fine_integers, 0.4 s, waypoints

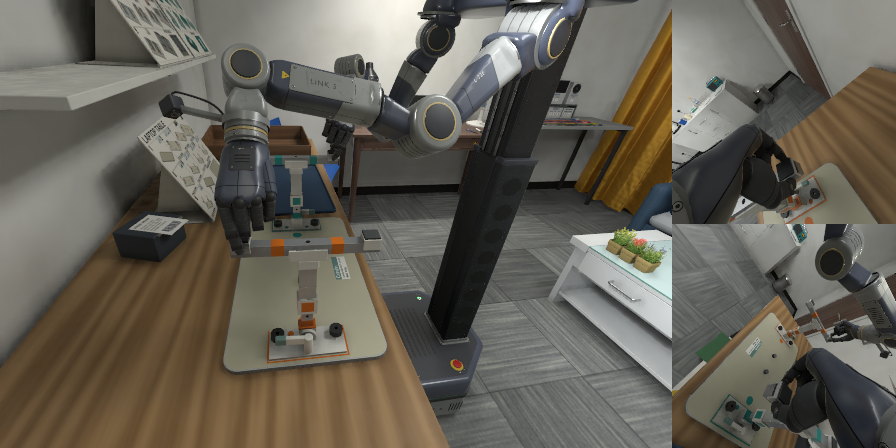R 424 25 1040, 33 0 -94, -1 100 0, 11, tips 15 28 124, 15 64 125, 7 45 63, -10 43 56, -22 42 51. L 631 432 1041, 0 0 -100, -3 -100 0, 11, tips 14 -28 124, 15 -64 125, 7 -45 62, -10 -43 56, -22 -42 51. Base. Camera 570 826 1298, -17 -84 -51, -98 17 5
42396,2532,104042,-83,28057,30,1143,1485,2844,12368,1513,6448,12489,672,4526,6289,-1046,4295,5617,-2203,4204,5051,63129,43183,104096,31370,-452,-13,1135,1391,-2840,12357,1498,-6442,12549,659,-4508,6234,-1049,-4325,5557,-2205,-4205,5084,0,0,0

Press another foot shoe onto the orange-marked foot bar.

42364,2536,103247,-83,28059,33,0,1634,4827,11706,1836,4534,11804,669,4539,6301,-1067,4319,5614,-2137,4126,5111,63097,43250,103318,31373,-461,-7,0,1691,-4843,11757,1797,-4345,11849,657,-4514,6232,-1072,-4360,5530,-2141,-4125,5108,6,-21,-1
